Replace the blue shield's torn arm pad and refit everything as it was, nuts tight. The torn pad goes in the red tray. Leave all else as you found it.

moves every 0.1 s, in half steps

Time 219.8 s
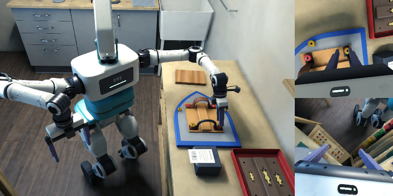C541 R425708401500600500580500560128e358647434 L604742475518597481497482402040e575685559

L518508528
L529508506
L528508484
L504508473
L482508476
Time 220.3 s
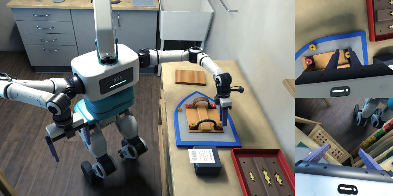C541 R425707401500600500580500561128e358647434 L608742474517597482497482402039e575685558

L469508496
L470508518
L494508531
L518508528
L529508506
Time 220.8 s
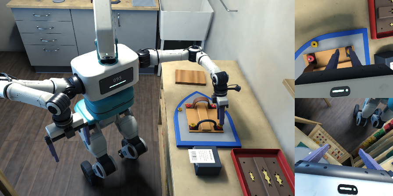C541 R425707401500600500580500560128e358647434 L606742477517597481496482402039e575686562

L528508484e500492476
L506508473
L482508474
L469508496
L473508520
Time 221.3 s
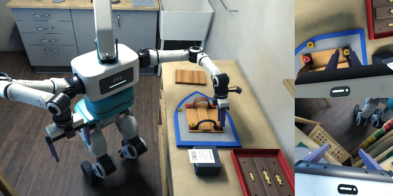C541 R425708401500600500580500561128e358647434 L605742474518597482497482402040e575684558

L494508531
L518508528
L529508506
L528508484
L506508473
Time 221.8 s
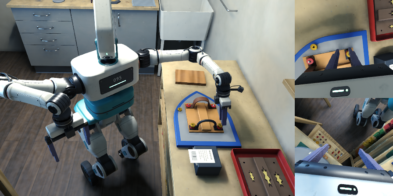C541 R425707401500600500580500561128e358647434 L609742475517597482496482402039e575685559

L484508474
L480508487
L484508500
L491508505
hold
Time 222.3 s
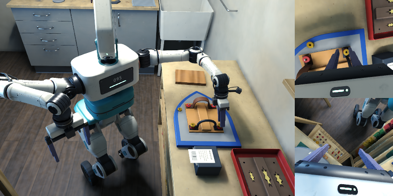C541 R425708401500600500580500560128e358647434 L606742473518597482497482402039e575685558

hold
L490508514
L485508524
L500508530
L518508528
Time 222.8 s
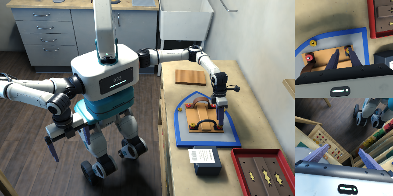C541 R425708401500600500580500560128e358647434 L605742477517597481496482402039e575685561

L529508508
L526508484
L504508473
L482508474
L469508494
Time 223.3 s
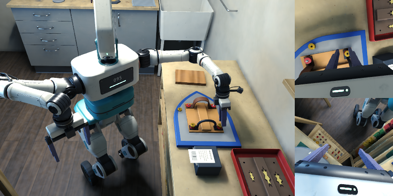C541 R425707401500600500580500561128e358647434 L607742473518597482497482402039e575685558

L470508518
L492508531
L516508528
L529508506
L528508484
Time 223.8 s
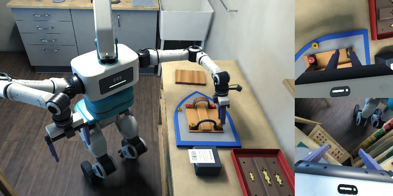C541 R425707402500600500580500561128e358647434 L608742477517597482496482402039e575686561

L504508473e500492474
L482508474
L469508496
L470508518
L494508531
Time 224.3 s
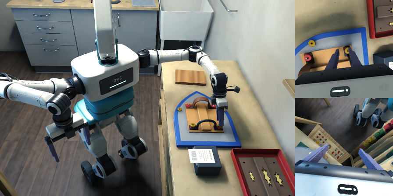C541 R425707401500600500580500560128e358647434 L604742475518597482497482402040e575685560

L518508528
L529508508
L528508484
L504508471
L482508472
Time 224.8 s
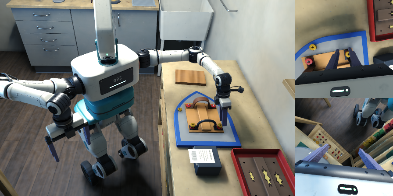C541 R425707401500600500580500561128e358647434 L608742474517597482497482402039e575685558

L478508489
L484508502
L491508507
hold
hold
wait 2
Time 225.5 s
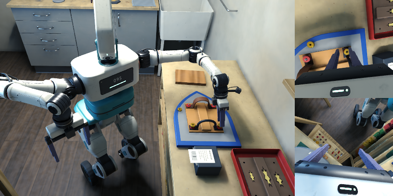C541 R425708401500600500580500560128e358647434 L606742473518597481497482402039e575685558

L492508511
L489508520
L502508528
L520508527
L527508508
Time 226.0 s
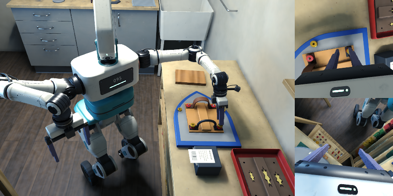C541 R425708401500600500580500560128e358647434 L606742477517597481496481402040e575685562

L526508486
L504508473
L482508474
L469508496
L470508518
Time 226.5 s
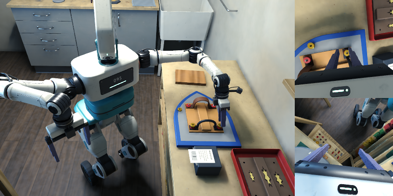C541 R425708401500600500580500561128e358647434 L606742474518597482497482402039e575685558

L492508531
L516508528
L529508506
L528508484
L504508473e502492469
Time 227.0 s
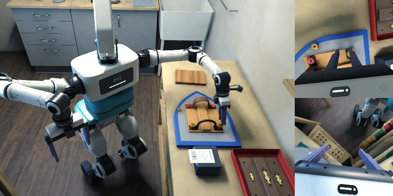C541 R425707402500600500580500561128e358647434 L609742476517597482496482402039e575686559

L480508477
L469508496
L470508518
L494508531
L517508530
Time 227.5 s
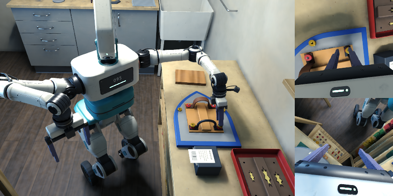C541 R425708401500600500580500560128e358647434 L605742476518597481496482402040e575685561

L520508515
L514506500
L508498497
L504490497502496502500
L496486486510472511500
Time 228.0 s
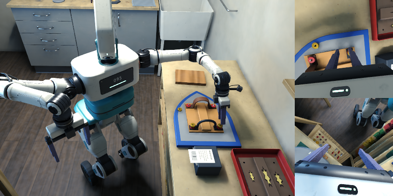C541 R425708401500600500580500561128e358647434 L608742477516597483498483402039e575685561

L484490476517446520500
L479498469518436526500
L480502473514440526500
L487510484508462515500
L497516494
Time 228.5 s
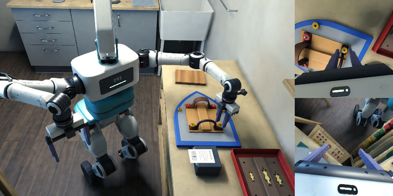C541 R425708401500600500580500561128e358647434 L603741471500600500546500411039e574683539

L500518500
L500518500
hold
hold
hold
hold
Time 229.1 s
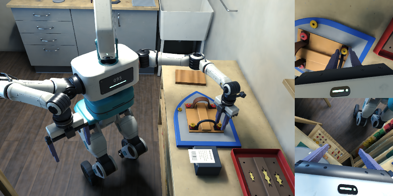C541 R425707401500600500580500561128e358647434 L603745471500600500547500412039e574684540

hold
L502500498500500502461
L504500497
hold
L500502500500506500500
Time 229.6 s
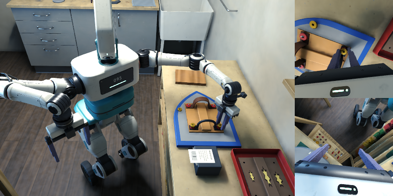C541 R425708401500600500580500561128e358647434 L604745470500600500546500411027e574684539

L500500500500538500500
L500500500500570500500
L500500500498584500500
L500500500498588500500
L500500500500588500500
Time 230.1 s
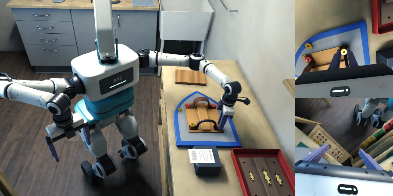C541 R425708401500600500580500561128e358647434 L604745470499600500480500402026e574685539

L500500500500582500500e498494502
L500500500500554500500
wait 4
L500500500500502500510
hold
hold
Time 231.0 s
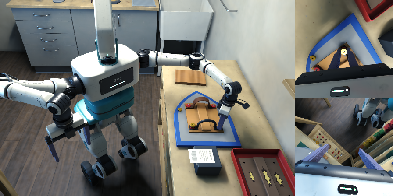C541 R425708401500600500580500561128e358647434 L604745470499600500451500413026e574684539

hold
hold
hold
L500500500500480500500
L500500500500442500500
